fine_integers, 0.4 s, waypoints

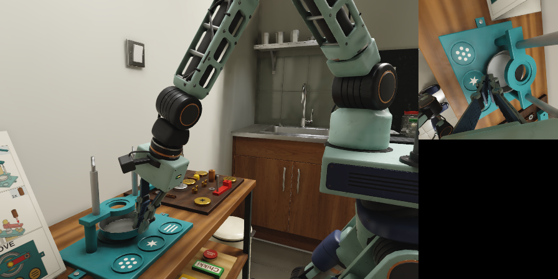R 450 323 57, 37 -1 -93, 93 0 37, 3. Base. Camera 78 727 339, 45 -88 -17, -89 -46 1
45047,32338,5658,20134,20148,3770,283,0,0,0

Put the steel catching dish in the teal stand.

45941,32346,5458,20141,20178,3753,0,-7,-15,0
